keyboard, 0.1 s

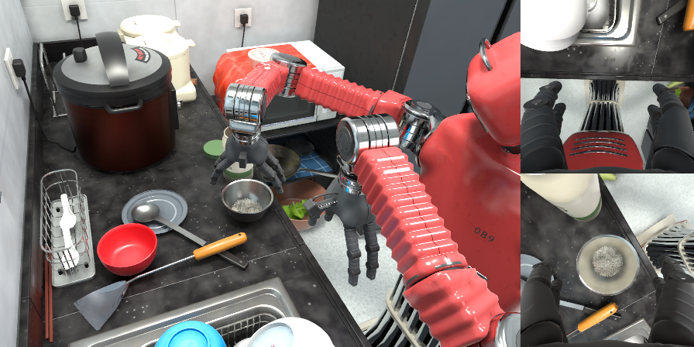R -2 616 740, 4 98 20, 99 0 -17, 126, tips 18 -80 144, 18 80 144, -18 80 144, -18 -80 144. L 174 564 498, 0 100 0, -38 0 92, 126, tips 18 74 147, 18 -74 147, -18 -74 147, -18 74 147. Camera 721, 3 63 78, 100 -5 0

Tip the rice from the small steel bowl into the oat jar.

R> f5 w1
